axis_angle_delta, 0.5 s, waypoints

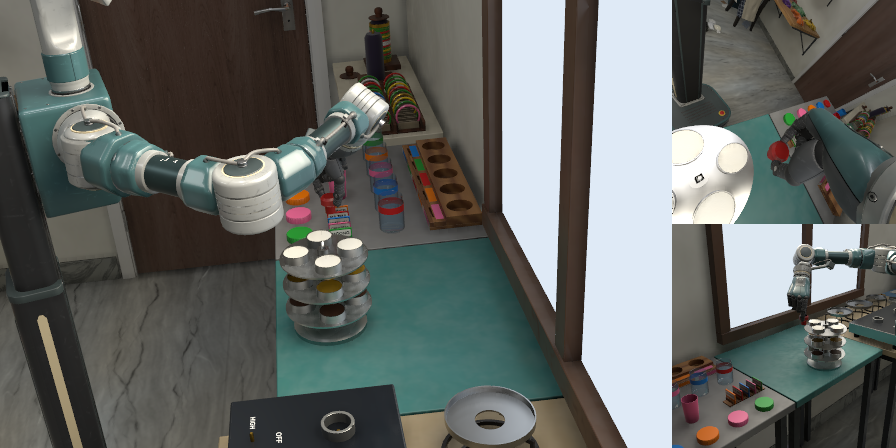R 470 -165 1021, 1 -1 -100, -33 95 -1, 16, tips 15 24 124, 16 67 125, 7 44 63, -10 42 56, -22 42 51. Base. Camera 23 -1631 1745, 26 85 -46, 94 -34 -9

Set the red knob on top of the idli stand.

position: -4.2 -7.1 0.7; rotation: 0.13 0.01 -0.99 4.2; gripper: 0.1; thumb: 0.1 1.5 -0.4; index: 0.2 -1.4 -0.4; middle: 0.0 0.0 0.0; ring: -0.1 0.1 -0.1; little: 0.0 0.0 0.0
base: 0.0 0.0 0.0
